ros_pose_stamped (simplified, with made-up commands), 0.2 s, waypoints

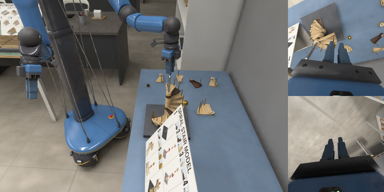R 396 -442 1058, 25 -43 -87, 96 -1 28, 16. L 686 110 1017, 3 1 -100, -10 99 1, 16. Base. Camera 1129 -614 1544, -50 59 -64, 77 64 -2
right_pose: {position: {x: 0.3961, y: -0.4416, z: 1.0582}, orientation: {x: 0.709, y: 0.656, z: -0.056, w: 0.252}}
right_gripper: {position: 0.0159}
left_pose: {position: {x: 0.6855, y: 0.1096, z: 1.0166}, orientation: {x: -0.050, y: 0.999, z: 0.004, w: 0.017}}
left_gripper: {position: 0.0159}
base: {forward: 0.0000, left: 0.0000, turn_left: 0.000}

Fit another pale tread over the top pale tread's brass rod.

right_pose: {position: {x: 0.3958, y: -0.4410, z: 1.0586}, orientation: {x: 0.709, y: 0.656, z: -0.056, w: 0.253}}
left_pose: {position: {x: 0.6662, y: 0.1509, z: 1.0212}, orientation: {x: -0.076, y: 0.996, z: 0.007, w: 0.047}}
base: {forward: -0.0002, left: 0.0000, turn_left: 0.000}
